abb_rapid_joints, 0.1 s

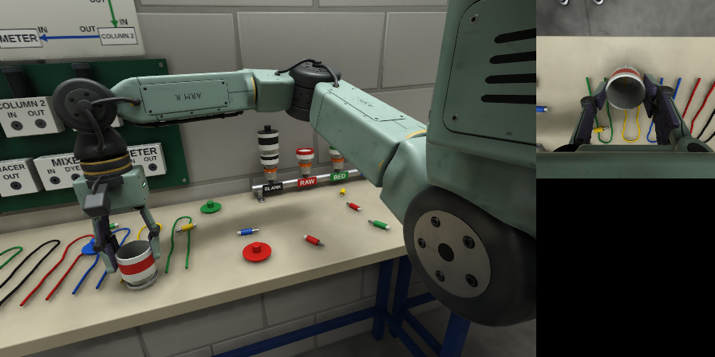R joints 4 109 -85 106 -71 89 -76, 517 370 62, 0 0 -100, 2 100 0, 54. Torso joints 613. Base. Camera 109 229 316, 91 -24 -35, -28 -96 -7
MoveAbsJ [3.9,108.6,-84.9,106.5,-70.7,89.3,-75.8], vmax, fine, tool0;
g_MoveTo 54.5;
Set_torso [613.0];
Set_base [0.0,0.0,0.0];

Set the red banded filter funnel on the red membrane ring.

MoveAbsJ [5.8,109.6,-83.0,106.7,-69.3,90.7,-76.9], vmax, fine, tool0;
g_MoveTo 52.2;
Set_base [0.0,0.2,0.0];
